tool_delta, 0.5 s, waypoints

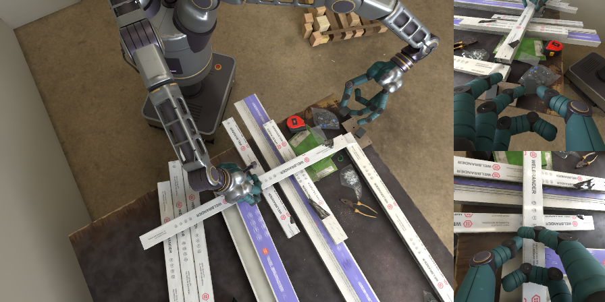R 102 1098 143, 50 87 5, 44 -20 -88, 52, tips 0 -31 234, 37 -13 213, 0 50 234, -37 -35 156. L 573 1094 500, -58 65 -49, -64 1 77, 28, tips 0 33 232, 37 -78 235, 0 -23 235, -37 35 156. Camera 1175, 0 97 26, 100 0 0

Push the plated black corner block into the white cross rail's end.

R491498508499499498485t500503500i500501500m500486498r500500500 L539413526491476507485t500496499i500499500m500506498r500500500
